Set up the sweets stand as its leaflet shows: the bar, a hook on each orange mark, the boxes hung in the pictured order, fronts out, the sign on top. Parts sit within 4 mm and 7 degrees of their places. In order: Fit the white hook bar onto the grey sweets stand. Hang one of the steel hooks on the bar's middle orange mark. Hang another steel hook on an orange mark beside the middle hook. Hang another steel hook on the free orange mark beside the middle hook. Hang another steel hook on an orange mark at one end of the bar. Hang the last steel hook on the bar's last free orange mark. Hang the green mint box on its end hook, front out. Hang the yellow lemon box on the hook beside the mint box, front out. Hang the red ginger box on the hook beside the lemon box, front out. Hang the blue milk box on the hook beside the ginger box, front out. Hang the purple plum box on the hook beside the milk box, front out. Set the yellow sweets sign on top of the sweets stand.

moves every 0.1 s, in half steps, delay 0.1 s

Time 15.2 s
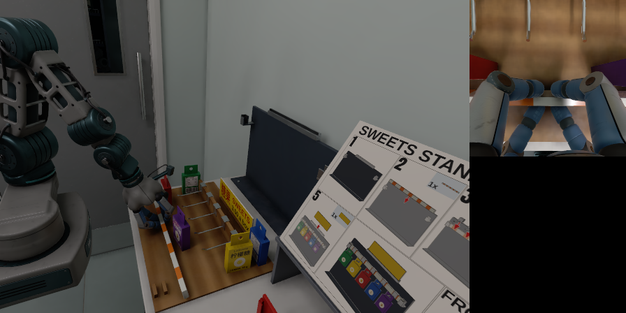C525 R458631412537592517472528408017t500482654i518500654m500518655r483500654e393513403

Rm500474484
Rt500518490i472500482m500471481r527500483
Ri471500482r528500482
Rt500519489i471500481m500470480r529500481
Ri470500480m500469479
R500496500t500520488i469500479m500468478r531500479
R500478500t500521488i468500478m500467477
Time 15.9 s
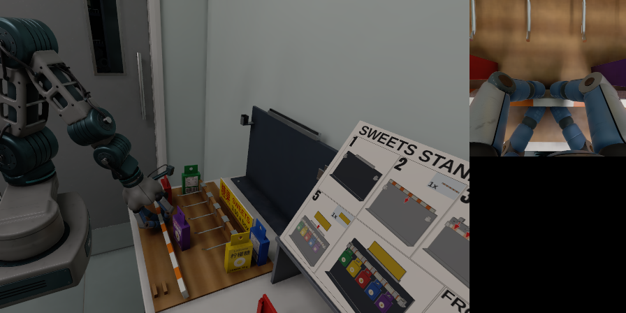C525 R458631412537592517472528408017t500482654i517500655m500518655r483500654e393512403

R500458500m500467476r532500478e456492495
R500446500t500523486i465500475m500464473r534500475e446492496
R498442500i465500474m500463472r535500475e448492502
R502438502498500500500e448492506
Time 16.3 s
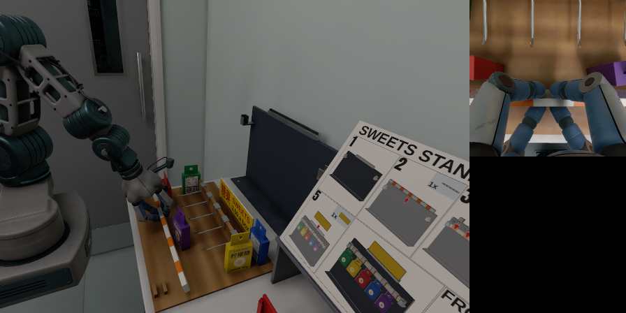C525 R458622412537591517472528408016t500482654i517500654m500517655r483500654e383511403

R504430504496500502500e451494512
R511416507494500504500
R523408514494500504500
R540410523494500504500
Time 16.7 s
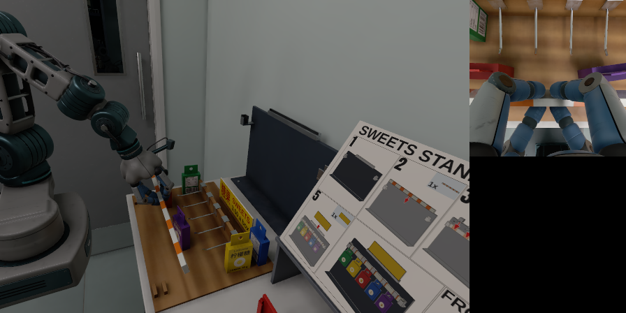C525 R459606413535593515471525408016t500482654i517500654m500517655r483500654e374510406

R554416530494498504500
R561424534494498502500
R558436530494500502500
R546450525
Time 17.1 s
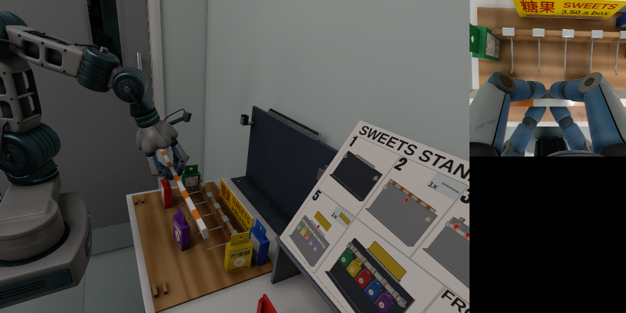C525 R470589419532594511471521407016t500482654i517500654m500517655r483500654e381510408

R535466517
R519482509
hold
R500498500
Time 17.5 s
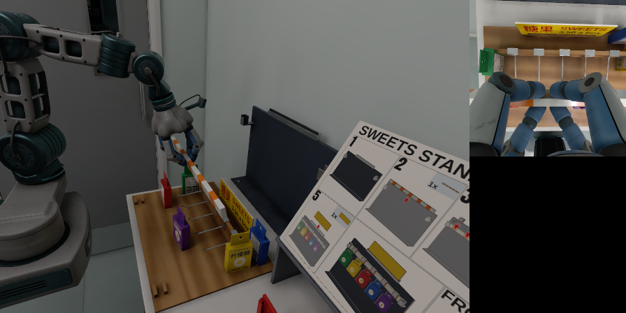C525 R476583422531594510471520406016t500482654i517500654m500517655r483500654e385510409

hold
R500498500498500500500 B501500500
B507500500
B515500500
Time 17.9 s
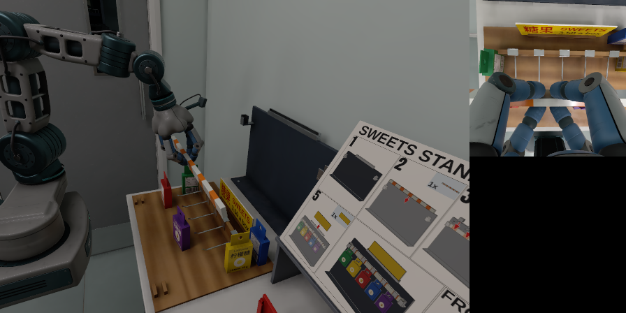C525 R477583423531595510471519406016t500482654i517500654m500517655r483500654e386510409

B517500499
B510500499
hold
R496496496
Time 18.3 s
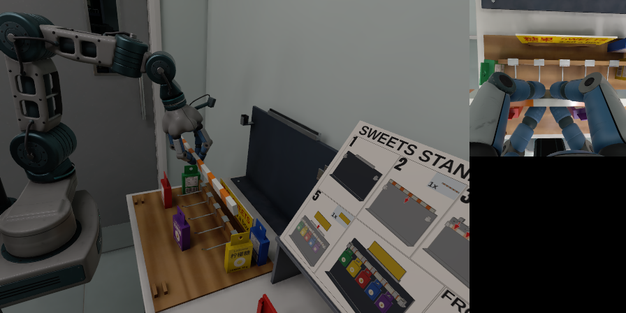C525 R481583425531595510471519406016t500482654i517500654m500517655r483500654e390510412

hold
Ri465499475m500463471r535499474
hold
hold
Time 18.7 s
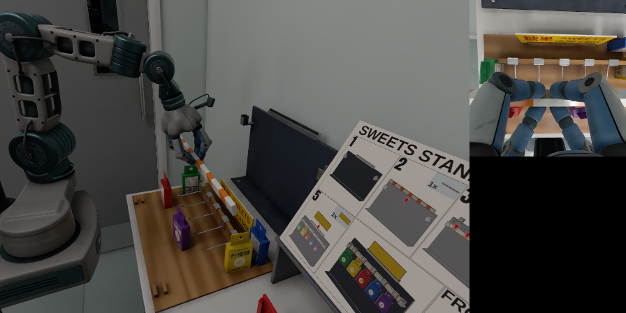C525 R481583425531595510471519406016t500482654i517500654m500517655r483500654e390510412

hold
R521490508502500496500
R544480519504500494500
R567472531504500494500i465499475r535499474
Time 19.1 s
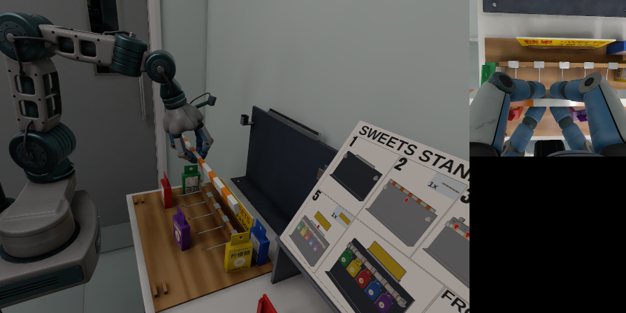C525 R486581427533594511471521407016t500482654i517500655m500517655r483500654e393510412

R581466536503500492500i465499475r535499474
R589460539504500494500i465499475r535499474
R593460541504500496500i465499475r535499474
R595460543502500500500i465499475r535499474
